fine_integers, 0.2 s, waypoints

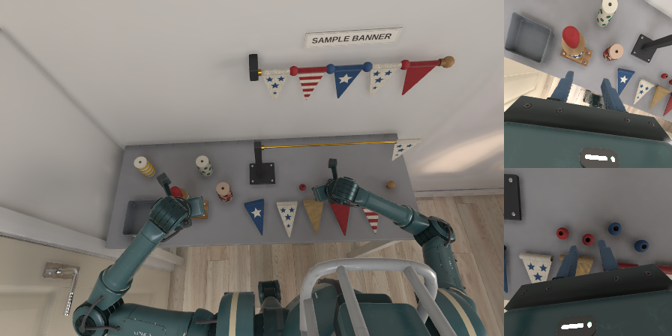R 476 -63 53, 36 11 -93, 29 -96 0, 38. L 364 363 243, 35 7 -94, 19 -98 0, 52. Base. Camera 136 146 990, 42 4 -91, -2 -100 -5
47551,-6316,5340,-29966,-4451,-5895,3841,36440,36273,24302,-30450,-2951,-5559,5189,0,0,0

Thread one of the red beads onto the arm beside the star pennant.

47753,-6221,4840,-29959,-4455,-5901,3841,36440,36270,24302,-30446,-2948,-5560,5189,-14,-10,1
